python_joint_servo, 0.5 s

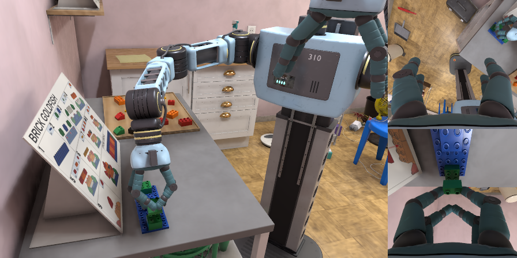R joints 84 25 -88 60 -85 63 67, 651 -98 81, 24 35 -90, -82 57 0, 25, tips 19 -20 130, 19 21 131, -19 5 126, -19 -6 126. L joints 127 5 -113 26 -57 116 -70, 559 165 406, 0 0 -100, 0 -100 0, 112, tips 19 66 131, 19 -66 131, -19 -66 131, -19 66 131. Torso joints 678. Base. Camera 997 248 511, -72 -52 -45, -60 80 4
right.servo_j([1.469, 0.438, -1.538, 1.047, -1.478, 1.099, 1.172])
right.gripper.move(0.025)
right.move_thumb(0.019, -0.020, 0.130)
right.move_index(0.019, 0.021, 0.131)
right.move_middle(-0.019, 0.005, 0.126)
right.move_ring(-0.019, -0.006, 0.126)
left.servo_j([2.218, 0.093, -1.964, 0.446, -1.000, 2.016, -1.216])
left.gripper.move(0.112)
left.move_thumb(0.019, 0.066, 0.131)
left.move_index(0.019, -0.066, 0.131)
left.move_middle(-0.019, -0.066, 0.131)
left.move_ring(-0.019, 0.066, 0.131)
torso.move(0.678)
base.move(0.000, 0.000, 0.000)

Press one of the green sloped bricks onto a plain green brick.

right.servo_j([1.424, 0.437, -1.538, 1.030, -1.476, 1.058, 1.136])
right.gripper.move(0.010)
right.move_thumb(0.019, 0.001, 0.122)
right.move_index(0.019, -0.011, 0.115)
right.move_middle(-0.019, -0.010, 0.117)
right.move_ring(-0.019, 0.009, 0.117)
left.servo_j([2.218, 0.094, -1.964, 0.448, -1.000, 2.016, -1.216])
